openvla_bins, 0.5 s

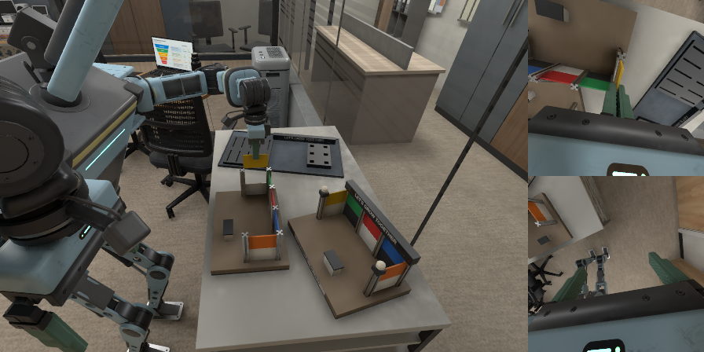R -188 130 320, 0 77 64, -9 64 -77, 110. L -27 -69 872, -1 77 64, -9 -63 77, 3. Base. Camera 699, 1 -77 -63

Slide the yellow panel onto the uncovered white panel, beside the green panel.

128 128 128 128 128 128 255 128 134 132 128 128 128 0 128 128 128
